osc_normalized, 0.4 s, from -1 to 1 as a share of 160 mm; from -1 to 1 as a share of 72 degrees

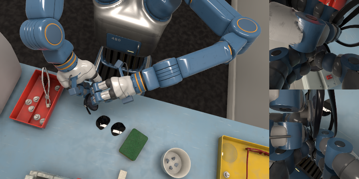R 566 -35 141, 13 49 -86, 42 -82 -40, 0, tips 0 -11 115, 15 8 120, -15 9 120. L 592 -2 160, 46 -81 -36, -22 29 -93, 1, tips 0 12 108, 15 -7 111, -15 -16 110. Camera 774 71 719, -39 5 -92, -22 96 14

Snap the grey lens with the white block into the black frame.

[0.001, -0.003, -0.001, 0.000, 0.000, 0.000, 0.99, 0.000, 0.000, 0.000, 0.000, 0.000, 0.000, 0.000, 0.000, 0.000, 0.000, 0.000, 0.000, 0.000, 0.000, 0.000, 0.96, 0.000, 0.026, 0.014, 0.000, -0.011, 0.008, -0.005, -0.025, 0.012]
